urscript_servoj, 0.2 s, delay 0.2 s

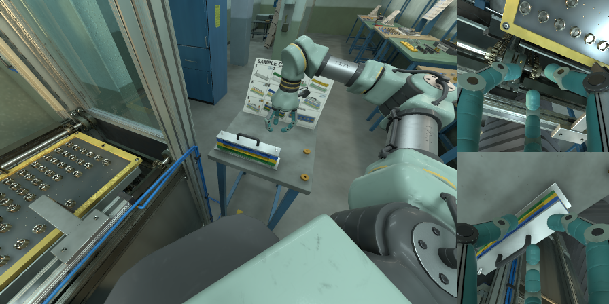R joints 106 70 -95 104 -124 121 25, 435 -419 167, 1 1 -100, -85 52 0, 39, tips 0 -28 147, 24 14 146, -24 14 147. L joints 121 83 -97 111 -134 143 -25, 348 470 226, 0 0 -100, 100 2 0, 32, tips 0 24 147, 21 -12 147, -20 -12 147. Torso joints 398. Base. Head -27 47. Camera 96 -36 532, 61 -31 -73, -45 -89 0
servoj([1.8480, 1.2296, -1.6596, 1.8219, -2.1564, 2.1044, 0.4302]) # right
rq_move(184) # right
set_thumb([0.000, -0.028, 0.147]) # right
set_index([0.024, 0.014, 0.146]) # right
set_middle([-0.024, 0.014, 0.147]) # right
servoj([2.1193, 1.4408, -1.6993, 1.9314, -2.3340, 2.5041, -0.4386]) # left
rq_move(198) # left
set_thumb([0.000, 0.024, 0.147]) # left
set_index([0.021, -0.012, 0.147]) # left
set_middle([-0.020, -0.012, 0.147]) # left
set_torso([0.398])
set_base([0.000, 0.000, 0.0000])
set_head([-0.4676, 0.8209])

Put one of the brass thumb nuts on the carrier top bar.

servoj([1.9811, 1.4773, -1.7702, 1.6626, -2.2765, 2.2071, -0.5340]) # right
set_thumb([0.000, -0.029, 0.147]) # right
servoj([2.1175, 1.4382, -1.6997, 1.9289, -2.3335, 2.5024, -0.4377]) # left
rq_move(199) # left
set_middle([-0.020, -0.011, 0.146]) # left
set_base([0.000, 0.000, 0.0005])
